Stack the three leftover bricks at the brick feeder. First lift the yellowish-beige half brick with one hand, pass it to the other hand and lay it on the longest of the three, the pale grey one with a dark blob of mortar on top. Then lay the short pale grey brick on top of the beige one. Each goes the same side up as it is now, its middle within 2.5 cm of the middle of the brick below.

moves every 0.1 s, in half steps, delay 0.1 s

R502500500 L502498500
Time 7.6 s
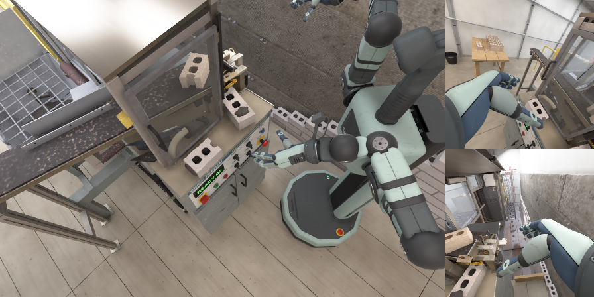C562 R556664484425560472465501594081t513490603i518589604m503590605r489590602e600631412 L517662341444545569574489567081t513510603i518411604m503411605r489410602e594650273

Rt500499500i500502500
Rt500493497i500508496m500505498r500502499
Rt500486493i500515492m500511494r500508496 L504500502
R504498502t499483489i500519487m500517488r500512493
Rt500486489r500518488
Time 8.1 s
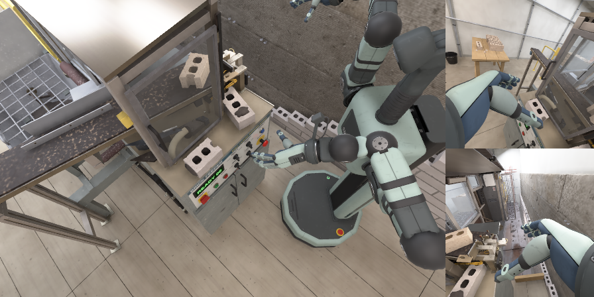C562 R556664484425560472465501594081t512477597i518601598m503600599r489597599e600631412 L517662341444545569574489567081t513510603i518411604m503411605r489410602e594650273

Rt499492493i500509492m500509493r500513490
Rt501496496i500504496m500506496r500508493
R502500500t501498498r500503497
Rt501500499i500498501m501500500r500499500
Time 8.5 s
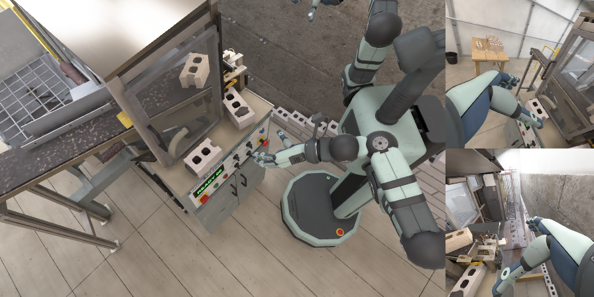C562 R556664484425560472465501594081t513469590i518610590m503610592r489610588e600631412 L517662341444545569574489567081t513510603i518411604m503411605r489410602e594650273

R496508498502496500500t500503503i500493505m500495504r500495504
R484522497504492498500t500504504
R472536495508486496500t500504504i500495504m500494504r500496504
R460548494510482494500t500503502r500497503
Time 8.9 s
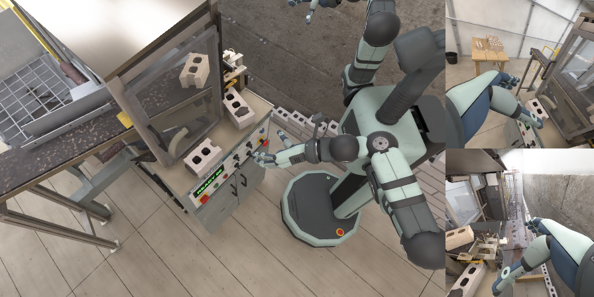C562 R554667483427562470461499592081t513472593i518604595m503606595r489606592e599631413 L517662341444545569574489567081t513510603i518411604m503411605r489410602e594650273

R450560490512478492500t500502501
R443572486514472489500t500502501m500499501e467502529
R441574480516468491500t500501500i500498501e473502531
R443572472516468493500t500507504i500494503m500497502 L504498500
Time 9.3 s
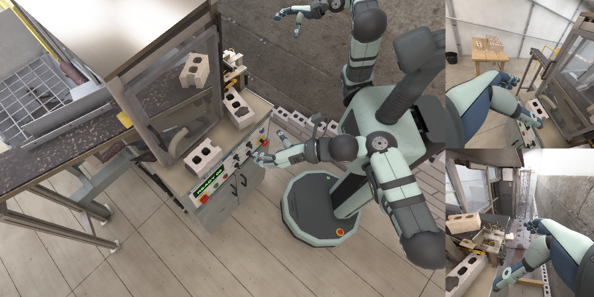C562 R541683480439570463442493581081t513475595i518602596m504603597r489603594e591631420 L517662341444545569574489567081t513510603i518411604m503411605r489410602e594650273

R451568464514468495500t500501500i500499500m500499500
R458560456514466497500t500504502i500498501m500498500e483502527
R464552451514466499500t500498499i500503498m500502499e495500526
R472542451514466501500
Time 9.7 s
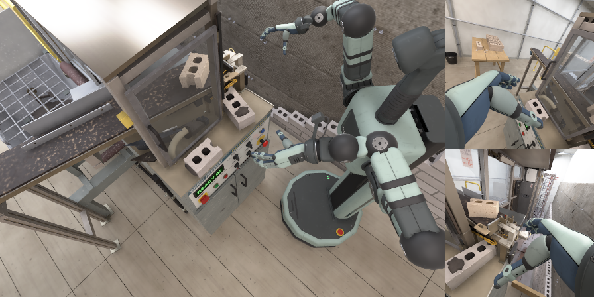C562 R531696470451575457424487564081t513479596i518600597m504601598r489603594e587632425 L517662341444545569574489567081t513510603i518411604m503411605r489410602e594650272

R478538455516466501500
R478532461516466499500e495502520
R481528465516468499500e501500520
R483526467518468501500
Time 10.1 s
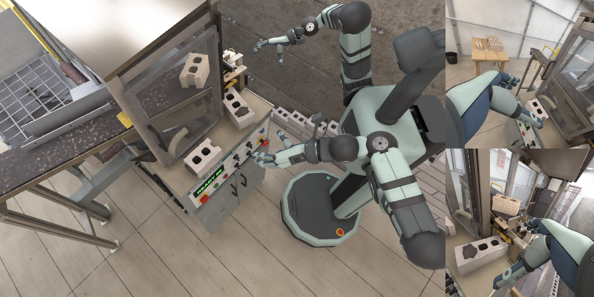C562 R527703462460580455412481544081t513477596i518602596m504603597r489603594e585633429 L517662341444545569574489567081t513510603i518411604m503411605r489410602e594650272

R485526469520468499500
R483526471520470499500e480508507
R481526473520470497500e490504510
R481524475520470497500e488506508
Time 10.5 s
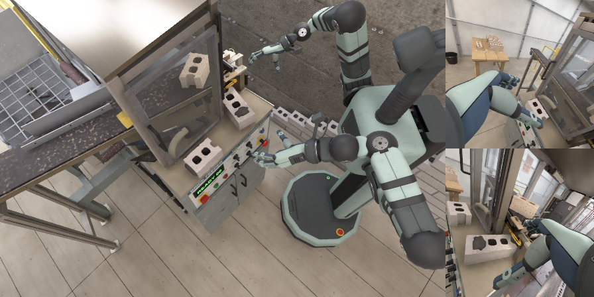C562 R523710455472587460404477516081t513476596i518602596m504603597r489603594e582634432 L517662341444545569574489567081t513510603i518411604m503411605r489410602e594650273

R481524477520470497500
R479528477522470497500
R475532475522470497500
R473534471520470497500
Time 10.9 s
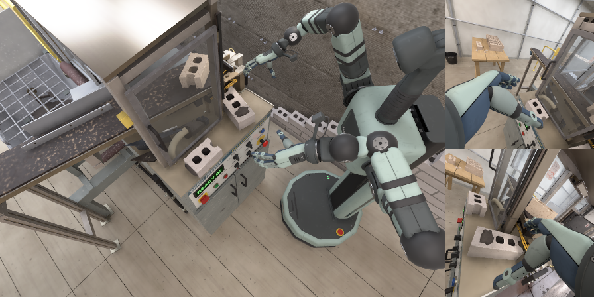C562 R518717450482593468403479491081t513476596i518602596m504603597r489603594e576637431 L517662341444545569574489567081t513510603i518411604m503411605r489410602e594650273

R469538465520470497500
R462544459520468495500
R456550454520470495500
R452556446518472497500
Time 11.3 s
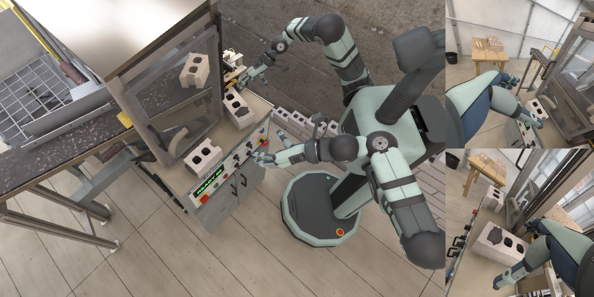C562 R511725444491597478406484469081t513476596i518602596m504603597r489603594e569641428 L517662341444545569574489567081t513510603i518411604m503411605r489410602e594650273

R454554446514476499500
R460548450510478500500
R468538461508484500500
R477528471506488500500
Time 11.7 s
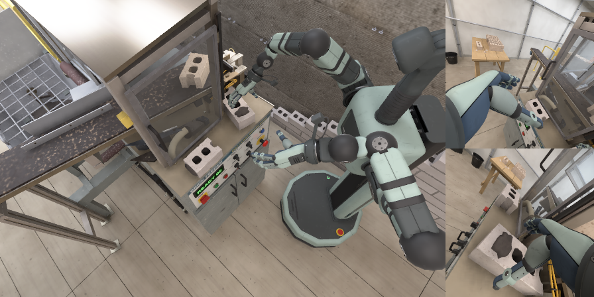C562 R501737432495599487414489450081t513476596i518602596m504603597r489603594e558650421 L517662341444545569574489567081t513510603i518411604m503411605r489410602e594650273

R487518482
R496506492502498500500
hold
hold
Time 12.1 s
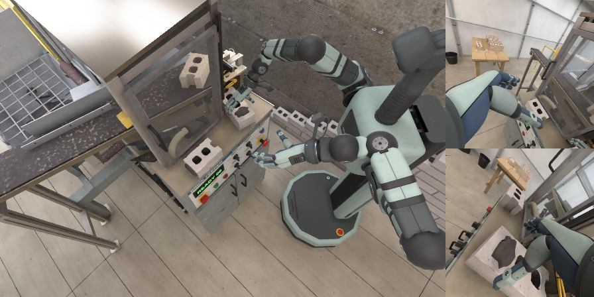C562 R499739430496599489415491448081t513476596i518602596m504603597r489603594e556652420 L517662341444545569574489567081t513510603i518411604m503411605r489410602e594650272

hold
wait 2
R504498504
hold
hold
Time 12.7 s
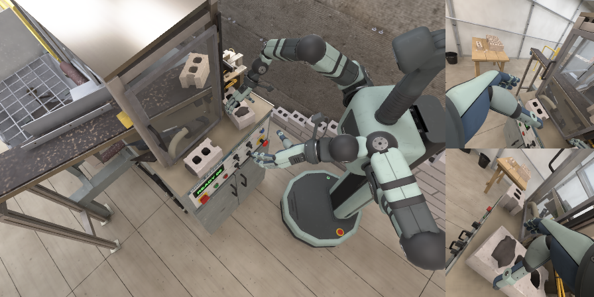C562 R499739430496599489415491448081t513476596i518602596m504603597r489603594e557652420 L517662341444545569574489567081t513510603i518411604m503411605r489410602e594650272

hold
R506508502
R508518502
R510528502
R508532500
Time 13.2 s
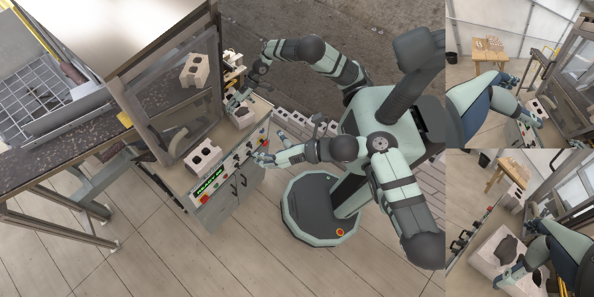C562 R500742430496599489415491448081t513476596i518602596m504603597r489603594e555653420 L517662341444545569574489567081t513510603i518411604m503411605r489410602e594650272

R506532500500500502500e482522501
R504528500e482522501
R502520500
R502512500
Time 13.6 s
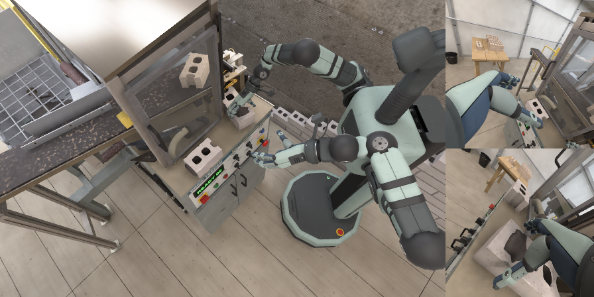C562 R500748430495599489415490448081t513476596i518602596m504603597r489603594e553656420 L517662341444545569574489567081t513510603i518411604m503411605r489410602e594650272

R504506500
hold
hold
R502498500
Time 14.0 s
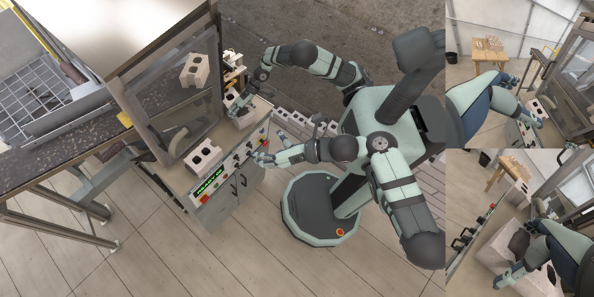C562 R501749430495599489415490448081t513476596i518602596m504603597r489603594e552657421 L517662341444545569574489567081t513510603i518411604m503411605r489410602e594650272

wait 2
Rt500503502i500499501m500496502r500495503
Rt500505503i500497502m500495503r500493504
Ri500497503m500495504
Rt500503502i500497503m500496503r500494503
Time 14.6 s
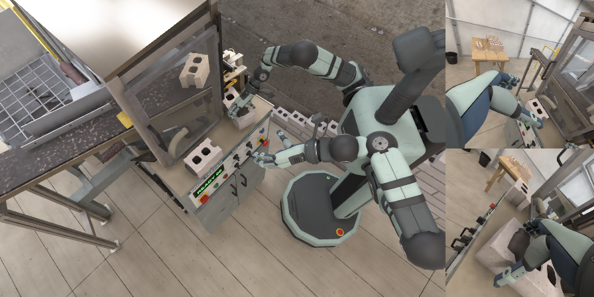C562 R500749430495599489415490448081t513480598i518600598m504599600r489597598e552657421 L517662341444545569574489567081t513510603i518411604m503411605r489410602e594650272

Ri500496503m500495503r500495503
Rt500502501i500493504m500495503r500496503
Rt500502501i500493504m500495503r500496502
Rt500503501i500493503m500495502r500495502
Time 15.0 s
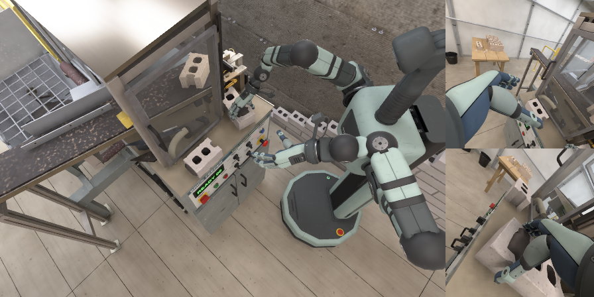C562 R500749430495599489415490448081t513483600i518595602m504593604r490593601e552657421 L517662341444545569574489567081t513510603i518411604m503411605r489410602e594650272

Rt500503502i500499500m500495501r500499500
Rt500503502m500495501
Rt500503502m500501500
Rt500505502m500501500
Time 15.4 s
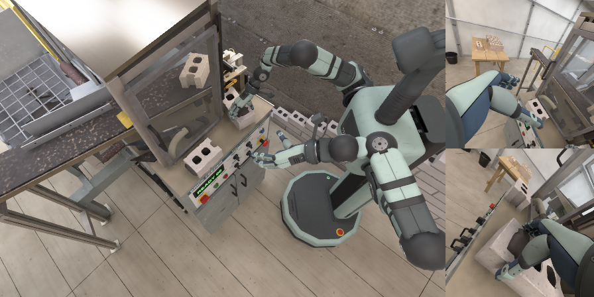C562 R500749430495599489415490448081t513486602i518594601m504591605r489592601e552657421 L517662341444545569574489567081t513510603i518411604m503411605r489410602e594650272

Rt500505502
Rt500505502
Ri500496501m500497500
Rt500516503i500490503m500493501r500498501
Rt501529503i500483504m500489501r500496501
Rt501533503i499482505m500488502r500494502
Rt500528502m500488502r500493502
hold
Ri500482504
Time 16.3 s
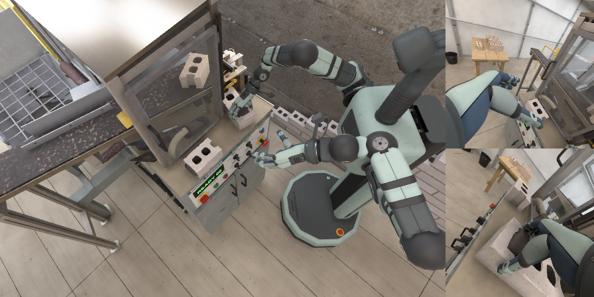C562 R500749430495599489415490448081t513493604i517592602m503591605r489592601e552657421 L517662341444545569574489567081t513510603i518411604m503411605r489410602e594650272

Rm500488501
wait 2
R506500502500498500500
R512498502500494500500
R518498503500488498500
R526496503500484498500
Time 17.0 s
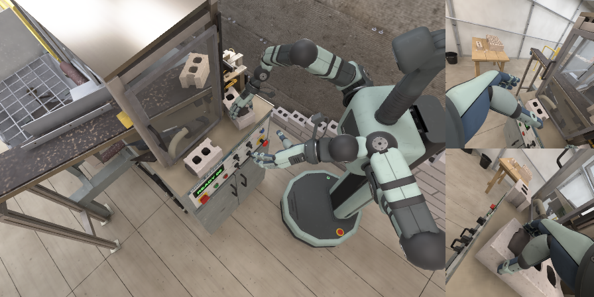C562 R501749430495599488417489445081t513494604i517593602m503591605r488592601e552657422 L516662341444545569574489567081t513510603i518411604m503411605r489410602e594650272

R536496503500480500500e503494524
R542496502500478500500t498527502r502494502e507488534
R542496502500476498500e505492532
R540498500500474498500e505494532
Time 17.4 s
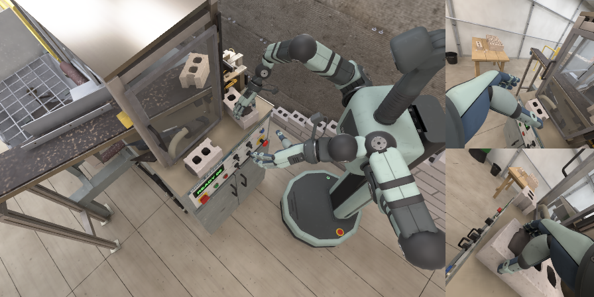C562 R506749431496599488424489436081t513494604i516593601m502591604r488592601e553655427 L516662342444545569574489567081t513510603i518411604m503411605r489410602e594650272

R536498499500476500500e507494530
R532500499500480500500t498527502r502492502e505496524
R528500499500484498500e501500514
R524500497502488498500e498502508
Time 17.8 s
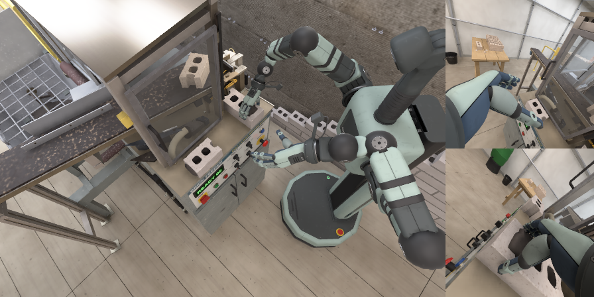C562 R512749432498599487435489425081t512494604i516593601m502591604r488592601e554654433 L517662342444545569574489567081t513510603i518411604m503411605r489410602e594650272

Re498502502
hold
hold
hold
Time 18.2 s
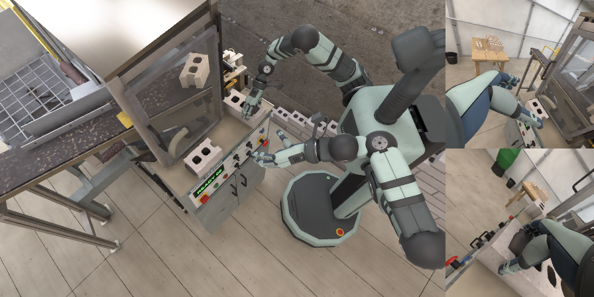C562 R513749432499599487437490423081t511493604i516593601m502591604r489592601e555654434 L517662342444545569574489567081t513510603i518411604m503411605r489410602e594650272

Rt499520502i501486504m502490501r501495501
Rt499507502i501495502m501497501r500498501
Rt500499500i500501500m500501500r500501500
R508500498
Rt501501500i500500499m500501499r501500499
R506500498500498500500i501500500r501501499
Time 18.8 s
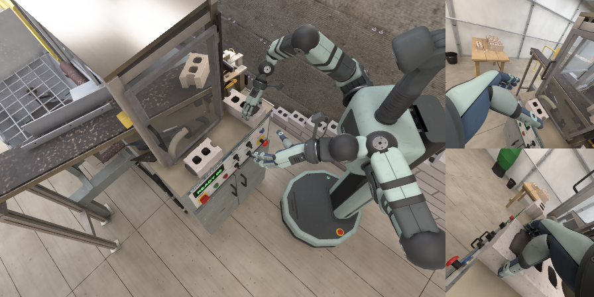C562 R514749431500599487437490423081t511491603i515596600m502593604r488594601e555654434 L517662341444545569574489567081t513510603i518411604m503411605r489410602e594650272

R504500500t501498500i501502498m500502498r500503498
Rt501493497i501507495m501506495r500507496
Rt501487494i502511491m501509494r501507495
Rt501488493m501509494r501507495
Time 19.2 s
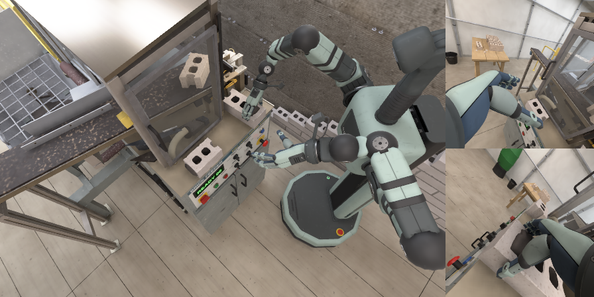C562 R514749431500599487438490422081t512485601i516602595m502599599r489600597e554654434 L517662341444545569574489567081t513510603i518411604m503411605r489410602e594650272

Rt500492495i501505496m501504497
Rt498497498i500501501m501500500r500501499
Rt500500499i500498502r500499501
Rt501500500i500497503r500499501
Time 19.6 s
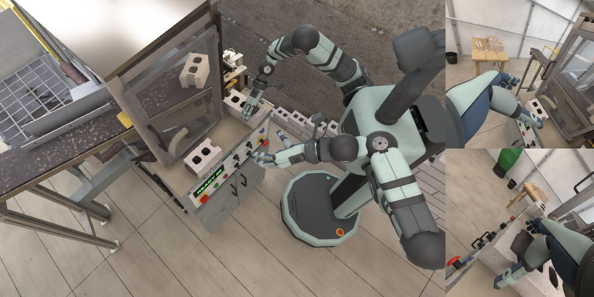C562 R514749431500599487438490422081t511477596i517607592m503603597r489603594e554654434 L517662341444545569574489567081t513510603i518411604m503411605r489410602e594650272

Ri500497502
Ri500497502
Ri500497502
Ri500497502
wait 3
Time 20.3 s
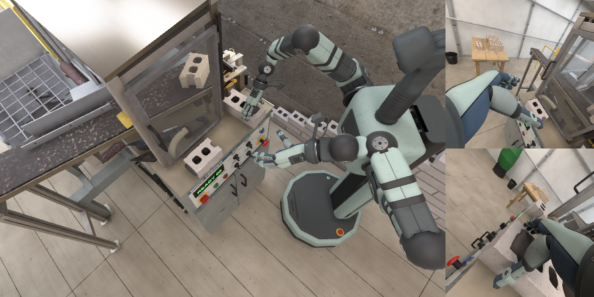C562 R514749431500599487438490422081t513477596i517601597m503602598r489602595e554654434 L517662341444545569574489567081t513510603i518411604m503411605r489410602e594650272

hold
hold
R502500498
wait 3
R502480502
R502458504e526474505
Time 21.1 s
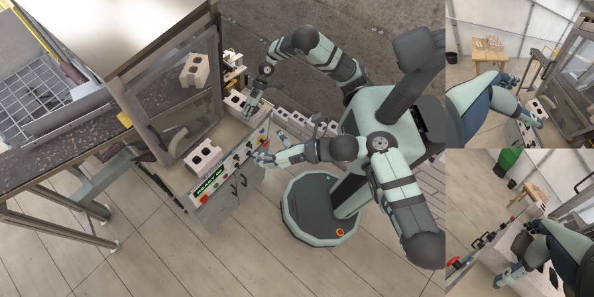C562 R514749431500599487438490422081t513477596i517601597m503602598r489602595e555653433 L517662341444545569574489567081t513510603i518411604m503411605r489410602e594650272

R500440508e541462512
R498430510e542462510
R496432512
R496444512
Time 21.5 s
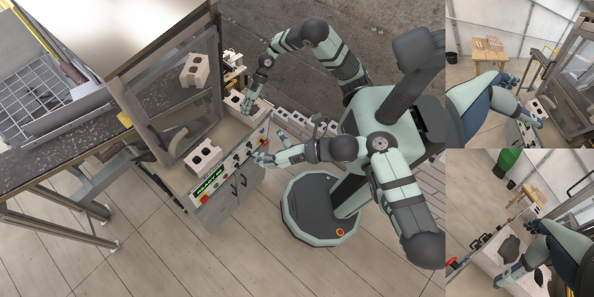C562 R513736433499599487438490422081t513477596i517601597m503602598r489602595e564645435 L517662341444545569574489567081t513510603i518411604m503411605r489410602e594650272

R496466508
hold
hold
hold
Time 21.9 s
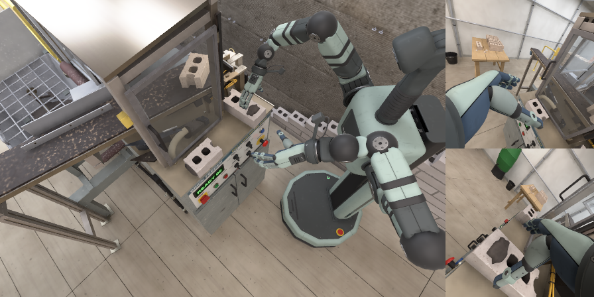C562 R512731434500599487438490422081t513477596i517601597m503602598r489602595e566644435 L517662341444545569574489567081t513510603i518411604m503411605r489410602e594650273

hold
Rt500501501i501499502m500499501r500498501
Rt500504503i502495504m501496503r499484504
Rt500508505i502489507m501492505r500447495
Rt501510505m502490506r502437472
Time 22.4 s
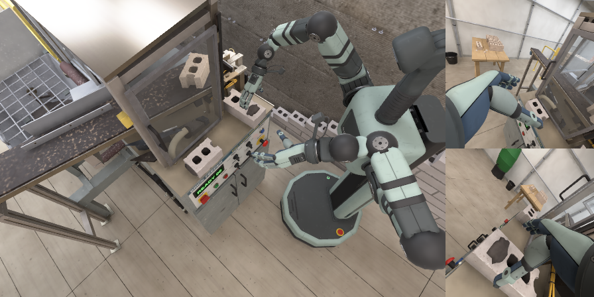C562 R513731434500599487438490422081t513480598i519598599m504600599r489591598e566644435 L517662341444545569574489567081t513510603i518411604m503411605r489410602e594650273

Rt502508504i501493504m501491505r503454458
Rt500505503r502482466
hold
Rr500500495
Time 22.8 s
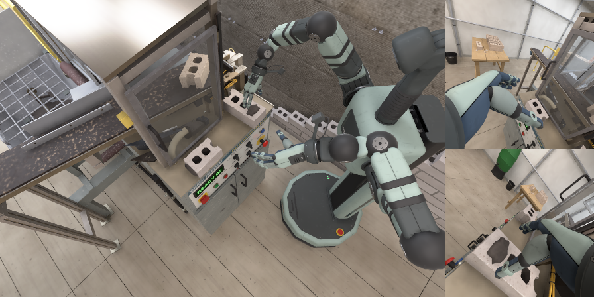C562 R513731434500599487438490422081t514489603i520589604m505590605r491534559e566644436 L517662341444545569574489567081t513510603i518411604m503411605r489410602e594650273

R502496502t499502500i500495501m500498500r500500498
R494484508502498502500t499505501i500492501m500495500
R485468517504496504500t500508501i500490501m500492500
R477452523504496506500t500510501i500490500m500490500
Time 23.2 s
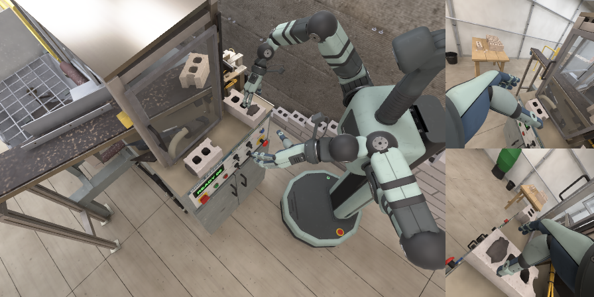C562 R511729435499599488439490421079t512493604i520583605m505586605r491534556e566643436 L517662341444545569574489567081t513510603i518411604m503411605r489410602e594650273

R471440529504494508500t500511500i500490500m500489500
R463428537506492510500t500511500i500489500m500489500
R460420542508490512500t500511500i500489500m500489500
R456416546509488516500t500511500i500495500m500489500e516504559
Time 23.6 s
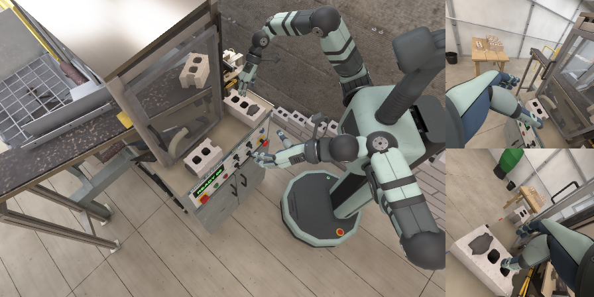C562 R504715442493599492444490418053t513506604i520569605m505573605r491534555e569642443 L517662341444545569574489567081t513510603i518411604m503411605r489410602e594650272

R454416548509488518500t500505500i500495500m500495500
R450418550513488522500t500503500m500495500
R444428546515486523500t500499500i500499500m500499500
R427444539517484525500t500508499i500496499m500495499r500500499
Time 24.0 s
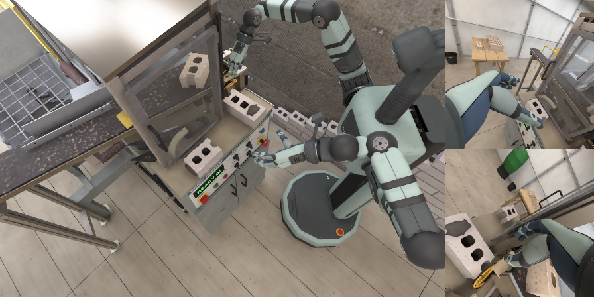C562 R493698453480598499453490412038t513513605i520563605m505564605r491534555e570646455 L517662342444545569574489567081t513510603i518411604m503411605r489410602e594650272

R413460529517486525500t500501500i500499500m500499500r501500500
R403480516515490525500t500502500i500498500m500498500r501500500
R402494504511494526500i500501500m500501500r500500501
R412502495507496524500i500501500
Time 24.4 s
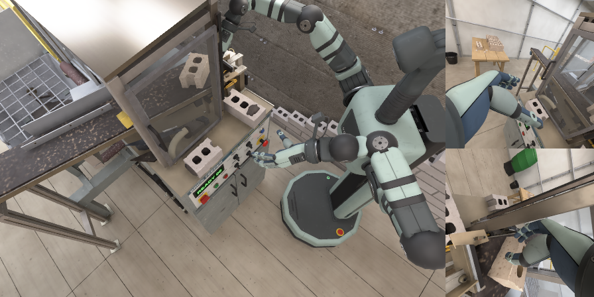C562 R476691458465594507462493408033t513516604i520562605m505562605r492534555e561659462 L517662342444545569574489567081t513510603i518411604m503411605r489410602e594650272

R426502493507498522500
R446502492505498516500
R462502493504498512500
R480500495
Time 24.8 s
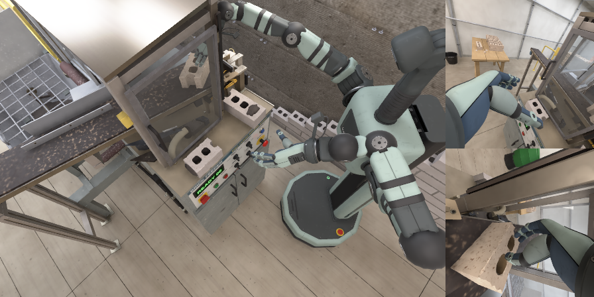C562 R458692458452587510465492407034t513516604i520562605m505563605r492534556e550674461 L517662342444545569574489567081t513510603i518411604m503411605r489410602e594650272

hold
R504498498
hold
hold
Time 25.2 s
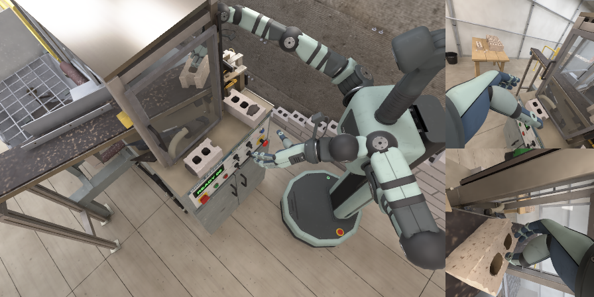C562 R456692458450586511465492406034t513516604i520562605m505563605r492534556e549675460 L517662341444545569574489567081t513510603i518411604m503411605r489410602e594650272

hold
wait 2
R506500496
hold
hold
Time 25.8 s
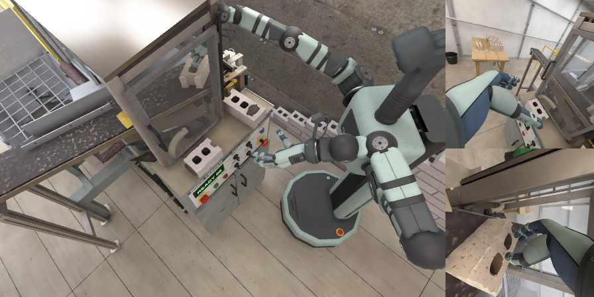C562 R456692458450586511465492407034t513516604i520562605m505563605r492534556e549675460 L517662341444545569574489567081t513510603i518411604m503411605r489410602e594650272

hold
R502508502498500500500
R500518506498500498500
R498528508498500496500
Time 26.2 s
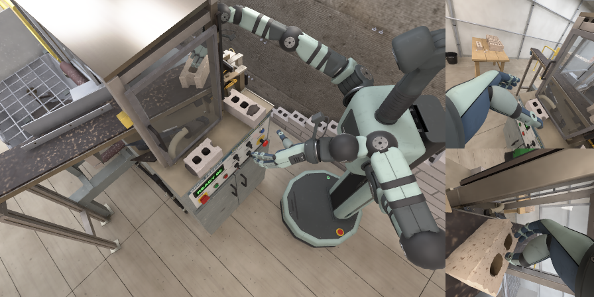C562 R455694458450586510465491407034t513516604i520562605m505563605r492534556e549676460 L517662341444545569574489567081t513510603i518411604m503411605r489410602e594650272

R494532506
R494534504500498498500
R496528502500498498500
R500522500
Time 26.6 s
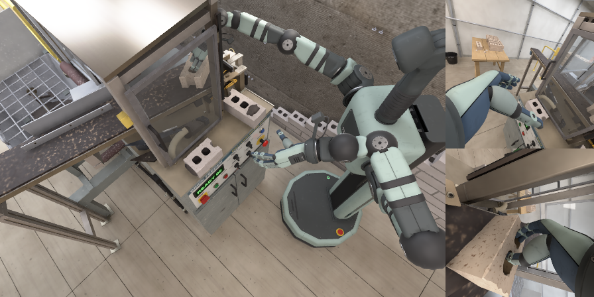C562 R453700460452587509466491406034t513516604i519563605m505563605r492534556e547680460 L517662342444545569574489567081t513510603i518411604m503411605r489410602e594650272

R502518500
R504514500
Ri502499500
R506508498t502500500
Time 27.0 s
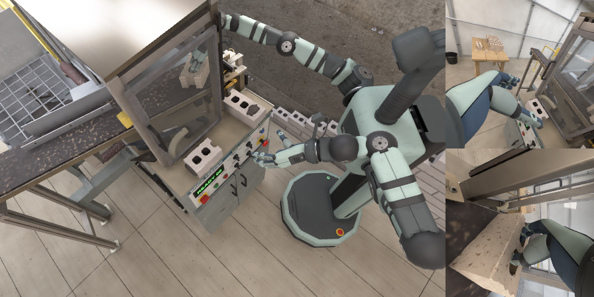C562 R453702460452587509465491407034t511516604i519563605m505563605r492534556e547681460 L517662341444545569574489567081t513510603i518411604m503411605r489410602e594650272

hold
Rt502501500m500499500
R506508498t501505500i501496500m500496500
hold
Ri501496500m500496500
Rt501504500i501496500m500496500
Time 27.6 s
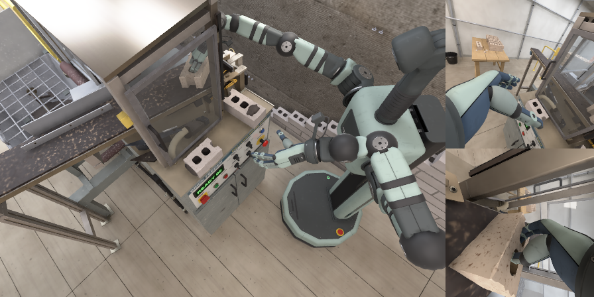C562 R453702460452587509465491407028t511520604i519562605m505559605r492534556e547681460 L517662341444545569574489567081t513510603i518411604m503411605r489410602e594650272

Ri501496500m500496500
Rt501504500i501495500m500496500
Rt501499500m500496500
Ri501495500m500496500
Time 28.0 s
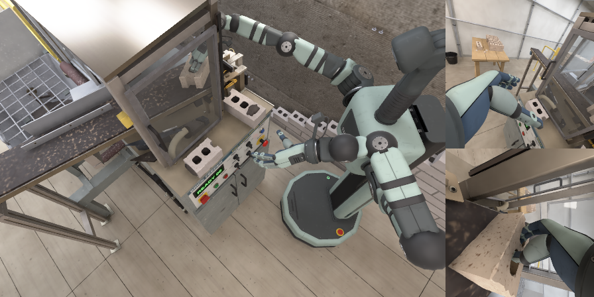C562 R453702460452587509465491407023t511521604i519560606m505554605r492534556e547681460 L517662341444545569574489567081t513510603i518411604m503411605r489410602e594650272

Ri501494500m500496500
Ri501494500m500496500
Ri501493499m500495500
Ri501492499m500499500
Rm500501500
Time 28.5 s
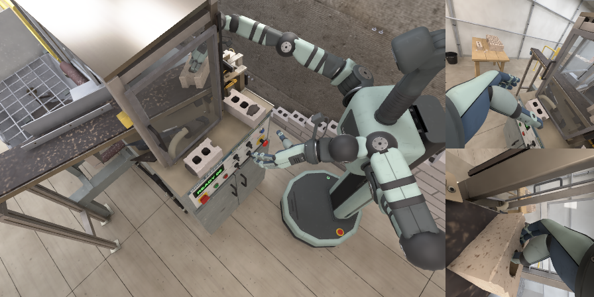C562 R452702460452587509465491407022t511519604i518557606m505549606r492534556e547681460 L517662341444545569574489567081t513510603i518411604m503411605r489410602e594650272

hold
Ri501493500
hold
Ri501492499
Ri501490499
Ri501490499
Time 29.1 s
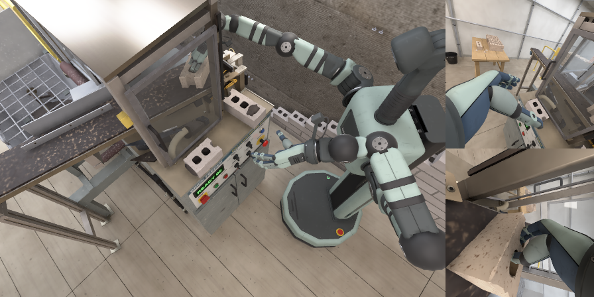C562 R452702460452588509465491407021t512519604i519553607m505551605r492534556e547681460 L517662341444545569574489567081t513510603i518411604m503411605r489410602e594650272

Ri501490499
Rt501507499i500492497m500497499r500500499
Rt502519495i498488494m500492496r500500498
Rt503529489i497485492m499487493r500500497
